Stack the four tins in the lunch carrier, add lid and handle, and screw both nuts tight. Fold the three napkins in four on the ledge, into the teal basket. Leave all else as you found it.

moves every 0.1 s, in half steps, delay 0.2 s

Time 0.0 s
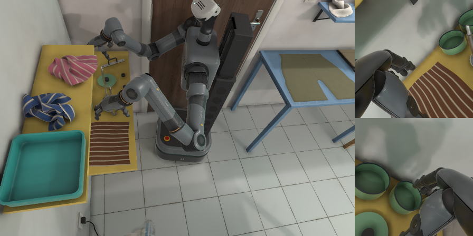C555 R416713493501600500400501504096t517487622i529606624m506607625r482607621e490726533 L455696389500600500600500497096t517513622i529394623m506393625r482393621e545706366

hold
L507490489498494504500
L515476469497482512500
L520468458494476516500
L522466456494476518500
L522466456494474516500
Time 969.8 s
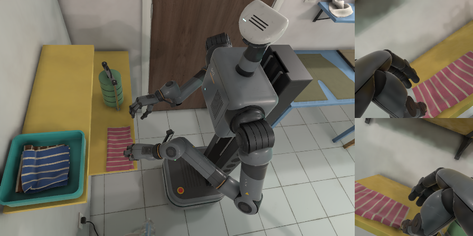C555 R480729411460582458415450484037t517520624i526574625m506573624r487540566e586693492 L482726357468594513595531504037t517480623i526427625m506427624r487460566e596703305

R502506500493496505500t500484500i501515500m500515500 L481504512495528493500t500516500i502484500m500484500
R502506500493496505500t500482500i502517500m500517500 L481504512495528493500t500518500i502483500m500483500
R504506502495496506500m500512500 L481504514495528493500t500514501i502484500m500482500
R504504502495496506500 L481504514495528493500t500517498i501487499m500482500
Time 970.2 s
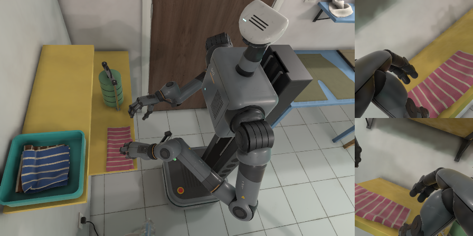C555 R480730411458578454417446484068t517505624i527589625m506589625r487540566e592695486 L479728359476596514595526485069t517496623i527410625m506410625r487460566e586700297

R504504502493496505500 L481504514495528493500m500488500
R504506502493496505500 L481504514495528493500i500495499
R504506502495496508500 L482504514495528493500
R504506502495498508500 L482504514495528493500t500501500i500497500
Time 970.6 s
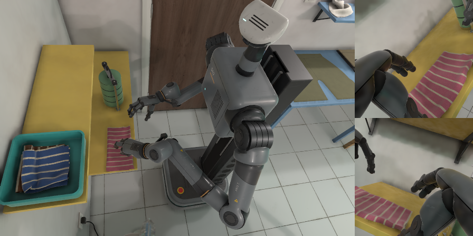C555 R481731411456574449420442484081t517498624i528595625m506595624r487540566e597696479 L475729362483598514591521464096t517512622i529397624m506393625r487460566e575695291

R504504500493498505500 L482504514495528493500
R504506502493496505500e514504463 L481506512495528493500
R502504502495496506500 L482508514494528495500
R502504502495496506500 L484510515496528498500
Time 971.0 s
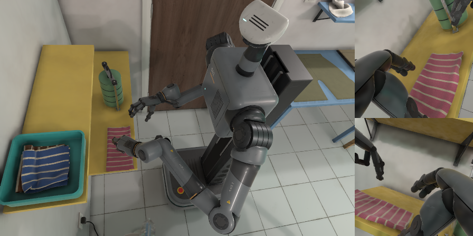C555 R482732411454570445423438485081t517498624i528595625m506595624r487540566e601697470 L471730365491599512582514445096t517513622i529395624m506393625r487460566e563688286

R504504502493496505500 L486514517496530500500
R504506502493496505500 L486514517494532499500
R502506502495496506500 L486514517494530499500
R502506502495498506500 L486514517496530500500
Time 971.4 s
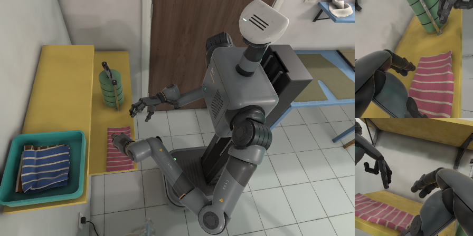C555 R482733412453566441426434485081t517498624i528595625m506595624r487540566e603698465 L468733368494599509568511428096t517513622i529396624m506393625r487460566e552683286

R504506502495498506500e499502494 L486514517496532498500
R504504502493496505500 L486512517494530499500
R504504500493496505500e496502504 L486514519494530499500
R502506502495496508500 L486516519494530497500
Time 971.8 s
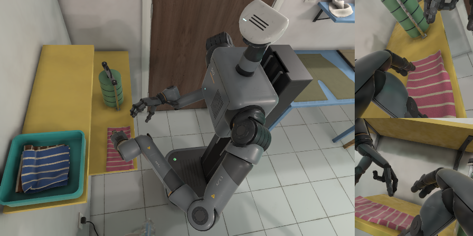C555 R483734412452561437430430486081t517498624i528595625m506595624r487540566e603698464 L465736371497600506550507414096t517513622i529396624m506393625r487460566e543679288

R502506502495496508500e494504503 L486514517494530497500
R502506502495496506500 L488516515496530500500
R504504500495496506500e493502507 L491520509498522500500
R504504502493496505500 L495524506498512500500
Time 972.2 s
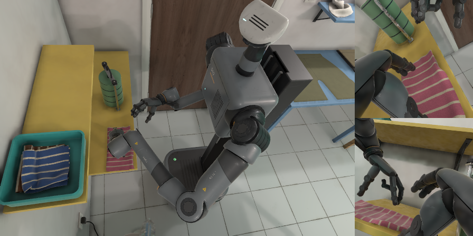C555 R483735412451556434434426487081t517498624i528595625m506595624r487540566e601699464 L462740375499600503529503404096t517513622i529396624m506393625r487460566e534676293

R504506502493496505500e493502509 L498526504500508500500
R504506502495496506500 L498528504500508500500
R504506500495496506500 L496528502500506500500
R502504500495498506500 L498526502500506500500
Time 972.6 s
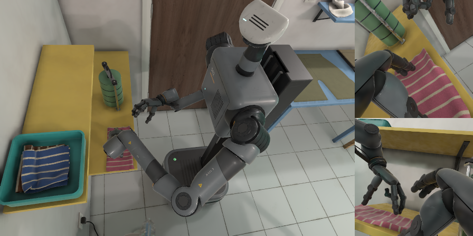C555 R484736413451551430437423488081t517498624i528595625m506595624r487540566e600699466 L461746376500600502521502402096t517513622i529396624m506393625r487460566e531678297

L500516502
R502502500
L500500500
hold
